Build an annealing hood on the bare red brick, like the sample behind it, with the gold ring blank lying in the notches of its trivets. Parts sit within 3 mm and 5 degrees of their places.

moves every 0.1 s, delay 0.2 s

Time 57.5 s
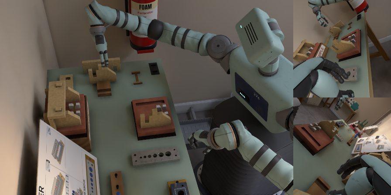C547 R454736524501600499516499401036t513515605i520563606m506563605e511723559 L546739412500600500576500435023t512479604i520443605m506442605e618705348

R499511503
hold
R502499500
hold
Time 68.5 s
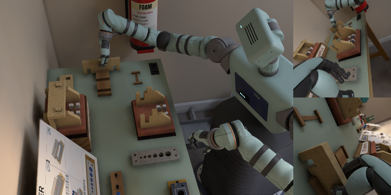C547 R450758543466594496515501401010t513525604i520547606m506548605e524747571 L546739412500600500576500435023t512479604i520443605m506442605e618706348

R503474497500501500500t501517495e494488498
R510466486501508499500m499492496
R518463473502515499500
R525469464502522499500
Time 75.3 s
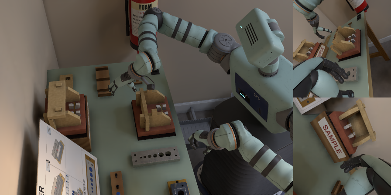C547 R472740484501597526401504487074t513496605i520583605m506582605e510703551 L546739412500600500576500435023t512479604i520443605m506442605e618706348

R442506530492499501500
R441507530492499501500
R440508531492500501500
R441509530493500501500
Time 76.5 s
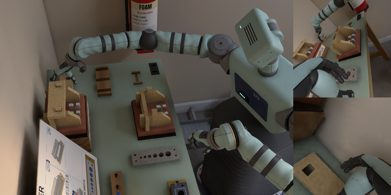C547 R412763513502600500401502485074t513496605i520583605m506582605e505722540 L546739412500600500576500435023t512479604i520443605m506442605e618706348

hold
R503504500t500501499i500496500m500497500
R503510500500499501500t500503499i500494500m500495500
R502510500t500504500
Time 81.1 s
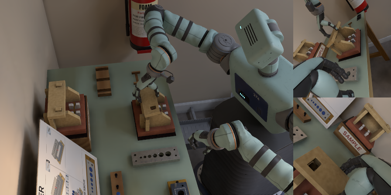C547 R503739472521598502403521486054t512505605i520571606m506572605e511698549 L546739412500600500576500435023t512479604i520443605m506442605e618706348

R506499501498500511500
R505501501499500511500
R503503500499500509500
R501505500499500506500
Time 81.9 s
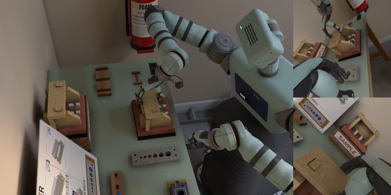C547 R504743472501600498401501486054t512505605i520571606m506572605e511699550 L546739412500600500576500435023t512479604i520443605m506442605e618706348

hold
Rt502518499m499492499
hold
Rt502513499i500493499m499494499
R501500501500500501500t501505500i500498500m500498500
Rt500499500i500501500m501500500
Rt500499500i500502500m501502500
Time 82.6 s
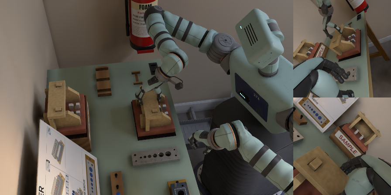C547 R504744472501600498401501486054t512505605i520571606m505572605e510700549 L546739412500600500576500435023t512479604i520443605m506442605e617706348

R501499500t500498500i500502500m500502500
R501498500t500498500i500502500m500503500
R501497500t500495500i500505500m500507500
R501496501t500490500i500511500m500512500
R501494501t500488499i500511500m500514500
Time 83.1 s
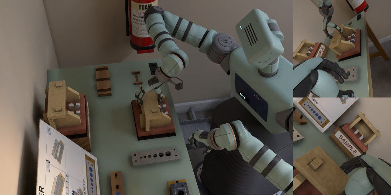C547 R504744472501600498401501486060t513502604i520574605m506575605e510700549 L546739412500600500576500435023t512479604i520443605m506442605e617706348

R501486501
R502477502i500505499
R504465510
R507455520
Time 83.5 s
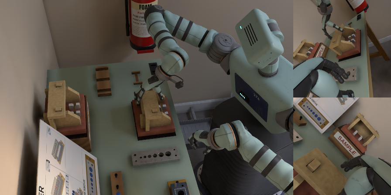C547 R504740472501600498401500486081t512490604i520586605m506589606e512697550 L546739412500600500576500435023t512479604i520443605m506442605e618706348

R511454531
R513460537
R511471532
R508482523501500499500
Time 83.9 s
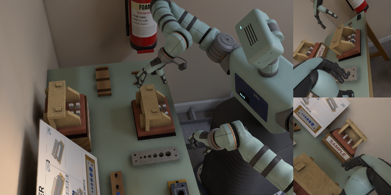C547 R507722482500600498401500486081t512489603i520589604m506590605e521689562 L546739412500600500576500435023t512479604i520443605m506442605e618706348

R504491511
R501496503
hold
hold
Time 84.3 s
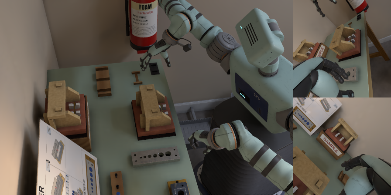C547 R510715490501600498401501485081t512489603i520589604m506590605e525689567 L546739412500600500576500435023t512479604i520443605m506442605e617706348

hold
hold
R501499501
hold
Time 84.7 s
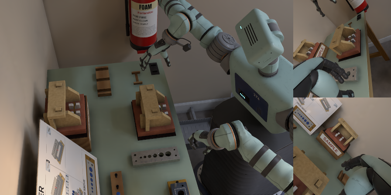C547 R510715491501600499401501485081t512489603i520589604m506590605e525689567 L546739412500600500576500435023t512479604i520443605m506442605e617706348

R501498501
hold
hold
hold
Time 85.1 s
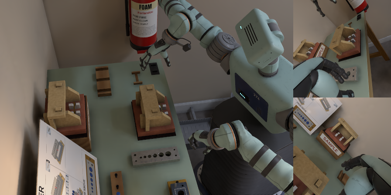C547 R510715491501600499401501485081t512489603i520589604m506590605e525689567 L546739412500600500576500435023t512479604i520443605m506442605e617706348

done
